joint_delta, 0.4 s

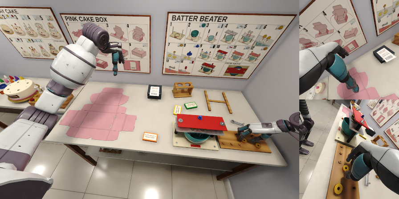R joints 9 66 -13 85 104 -70 -82, 493 -556 60, 0 0 -100, 30 95 0, 38, tips 22 29 153, 34 88 155, 9 87 155. L joints 53 39 -26 103 39 -92 28, 743 286 348, 0 0 -100, -100 0 0, 119, tips 21 13 152, 30 -130 154, 6 -130 154. Torso joints 569. Base. Camera 106 10 749, 68 8 -73, 12 -99 0

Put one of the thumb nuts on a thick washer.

R501480493481490505477501t500500500i500500500m500500500 B500500500
